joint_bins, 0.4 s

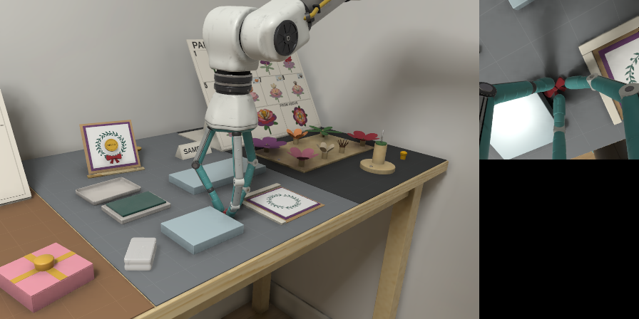R joints 80 26 -116 107 71 -65 -121, 484 -31 13, 0 1 -100, -88 -48 0, 15, tips 0 -13 199, 13 7 199, -12 7 199. Torso joints 454. Base. Camera 44 435 329, 63 -70 -33, -73 -68 4

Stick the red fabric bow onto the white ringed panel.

128 127 128 127 128 127 128 5 128 132 127 123 125 126 133 125 127 128 128 128 128
